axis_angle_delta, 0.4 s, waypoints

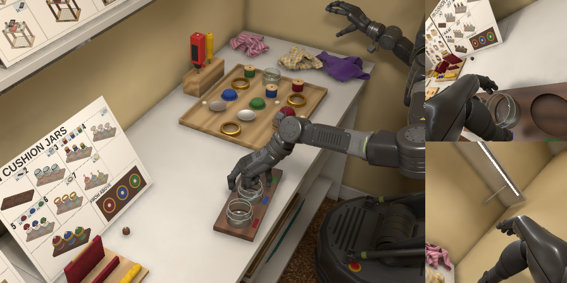R 410 -321 183, 89 -22 -41, 43 9 90, 96, tips 15 -12 123, 21 106 124, 4 106 125, -13 107 122, -28 104 102. L 391 544 64, 0 0 -100, -85 -53 0, 82, tips 15 2 124, 24 -96 125, 6 -95 125, -10 -40 65, -21 -39 59. Base. Camera 44 1491 1025, 34 -70 -63, -90 -44 0

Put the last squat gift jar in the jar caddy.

right position: 0.0 0.0 0.0; rotation: 0.58 0.75 0.32 0.9; thumb: 0.0 0.0 0.0; index: 0.0 0.0 0.0; ring: 0.0 0.0 0.0
left position: 1.9 -7.0 3.8; rotation: 0.04 0.00 -1.00 10.1; gripper: 8.5; thumb: 0.1 0.1 0.0; index: -0.1 -0.1 0.0; middle: 0.0 -0.1 0.0; ring: 0.0 0.0 0.1; little: 0.0 0.0 0.0
base: 0.0 -0.1 0.0
